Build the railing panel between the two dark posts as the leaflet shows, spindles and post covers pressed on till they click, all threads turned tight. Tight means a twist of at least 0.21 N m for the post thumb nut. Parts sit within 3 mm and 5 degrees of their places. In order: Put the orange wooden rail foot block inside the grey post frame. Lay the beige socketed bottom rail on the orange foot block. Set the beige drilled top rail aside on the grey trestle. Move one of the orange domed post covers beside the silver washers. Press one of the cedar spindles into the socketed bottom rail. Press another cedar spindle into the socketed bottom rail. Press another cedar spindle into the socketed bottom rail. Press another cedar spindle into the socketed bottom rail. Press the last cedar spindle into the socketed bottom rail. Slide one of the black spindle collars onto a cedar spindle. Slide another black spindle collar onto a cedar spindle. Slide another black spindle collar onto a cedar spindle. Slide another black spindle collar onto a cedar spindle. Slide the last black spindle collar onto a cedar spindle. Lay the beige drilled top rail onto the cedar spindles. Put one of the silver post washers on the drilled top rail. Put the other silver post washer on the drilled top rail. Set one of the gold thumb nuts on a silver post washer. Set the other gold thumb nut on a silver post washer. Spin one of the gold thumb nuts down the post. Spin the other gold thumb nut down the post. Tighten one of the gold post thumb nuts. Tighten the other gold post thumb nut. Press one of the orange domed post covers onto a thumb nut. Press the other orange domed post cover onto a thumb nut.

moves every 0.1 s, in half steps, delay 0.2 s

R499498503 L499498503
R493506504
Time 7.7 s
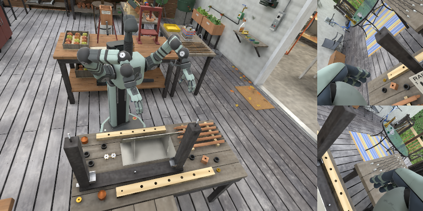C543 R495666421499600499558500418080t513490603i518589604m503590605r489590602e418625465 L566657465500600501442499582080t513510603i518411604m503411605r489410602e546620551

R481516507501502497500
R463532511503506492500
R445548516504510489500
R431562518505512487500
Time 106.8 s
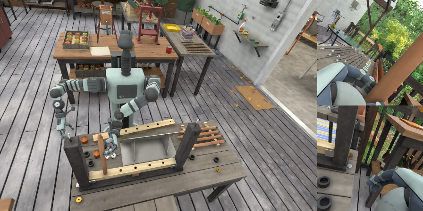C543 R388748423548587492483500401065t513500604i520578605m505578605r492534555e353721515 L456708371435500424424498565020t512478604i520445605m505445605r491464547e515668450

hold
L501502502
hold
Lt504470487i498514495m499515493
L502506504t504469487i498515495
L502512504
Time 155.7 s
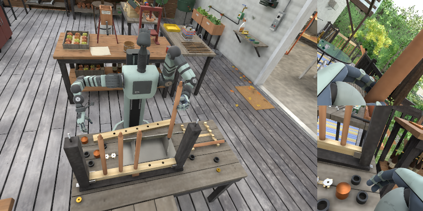C543 R414748440548587492483500401065t513500604i520578605m505578605r492534555e379721531 L545657416420496441441509580019t512477604i519445605m506445605r491464547e544625508

L447570459502490508500e534516465
L459572462505486502500e535520463
L470578466510484497500
L478576468513484494500
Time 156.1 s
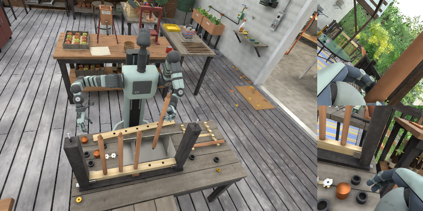C543 R414748440548587492483500401065t513500604i520578605m505578605r492534555e379721532 L531668407423486438437505577019t512477604i519445605m506445605r491464547e546629500

L489572468514484491500
L497570466514484491500
L503560465510488493500
L506548466506492495500e499536461
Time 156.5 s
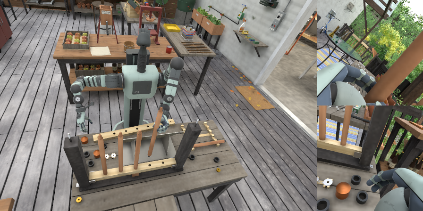C543 R414748440548587492483500401065t513500604i520578605m505578605r492534555e380721532 L524686398430494428428501570019t512477604i519445605m506445605r491463547e551635491

L507536472e490528471
L506526481502498499500e492522479
L506516490e495514485
L505510497
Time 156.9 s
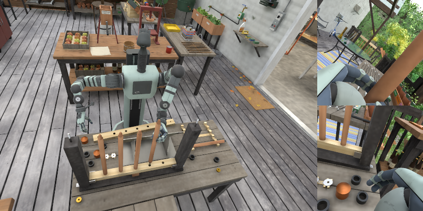C543 R414748440548587492483500401065t513500604i520578605m505578605r492534555e380721532 L525698390435500424424500565019t512477604i519445605m506445605r491463547e553642482

L503506501
hold
hold
hold
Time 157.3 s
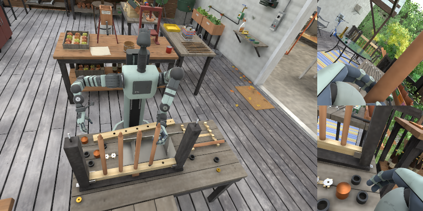C543 R414748440548587492484500401065t513500604i520578605m505578605r492534555e380721532 L526701389435500424424499565019t512477604i519445605m506445605r491463547e552644480

hold
hold
L504498503
hold
hold
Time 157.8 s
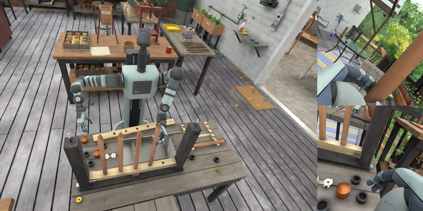C543 R414748440548587492483500401065t513500604i520578605m505578605r492534555e380721532 L525701388435500424424499565019t512477604i519445605m506445605r491463547e552645480

L502498504
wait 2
L502498504
L500498504
hold
L498500505
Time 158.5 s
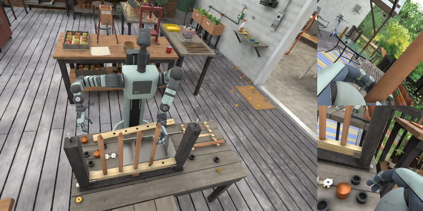C543 R414748440548587492483500401065t513500604i520578605m505578605r492534555e380721532 L526701389435500424424499565019t512477604i519445605m506445605r491463547e552644480

L498500505
L498502505
L500504504
L500508504
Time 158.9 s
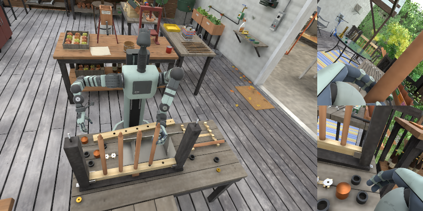C543 R414748440548587492483500401065t513500604i520578605m505578605r492534555e380721532 L525701389435500424424499565019t512477604i519445605m506445605r491464547e552644480

L500510504
L500510504
L502510504
L503510501t504473490
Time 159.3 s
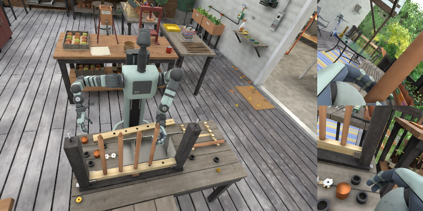C543 R414748440548587492483500401065t513500604i520578605m505578605r492534555e380721532 L525703390435500424424499565019t512477604i519445605m506445605r491463547e552645479

L503510501
L503510501502500499500
L503510501
L502510499501500502500
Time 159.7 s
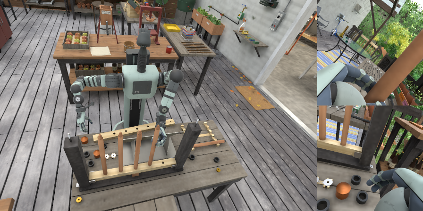C543 R414748440548587492483500401065t513500604i520578605m505578605r492534555e380721532 L525705389435500424424499565019t512477604i519445605m506445605r491463547e552647478

L502510499
L504510498501500502500
L504508500
hold
